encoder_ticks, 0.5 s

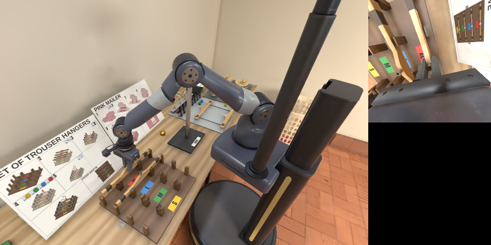R joints -55 65 62 7 50 125, 380 486 88, -4 9 -99, 96 27 -1, 11. Torso joints 544. Base. Camera -172 708 776, 55 -58 -60, -71 -71 4
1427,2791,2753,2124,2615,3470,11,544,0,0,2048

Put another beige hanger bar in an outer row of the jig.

1419,2804,2735,2101,2630,3493,0,544,0,0,2048
